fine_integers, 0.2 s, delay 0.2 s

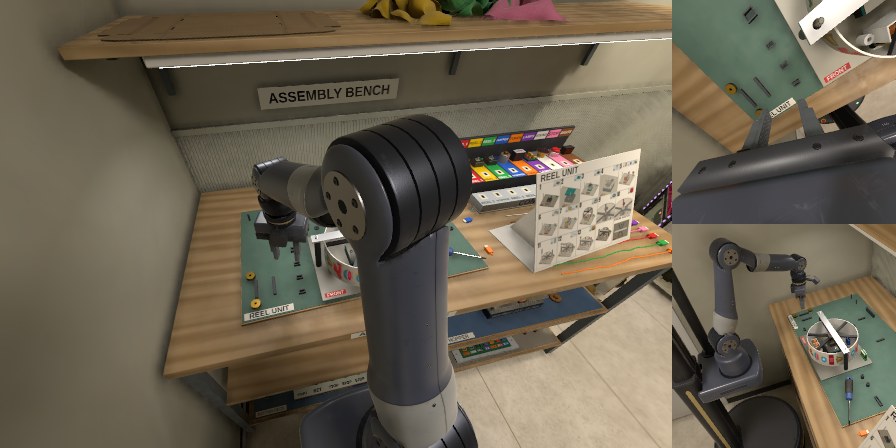R 466 145 166, 0 2 -100, -33 -95 -2, 40. Base. Camera 20 134 688, 69 -18 -70, -25 -97 0
46597,14460,16638,-30797,5164,56,4025,0,0,0

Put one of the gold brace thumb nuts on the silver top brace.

44240,22991,13103,-31262,-2496,-32,4025,-8,0,-1
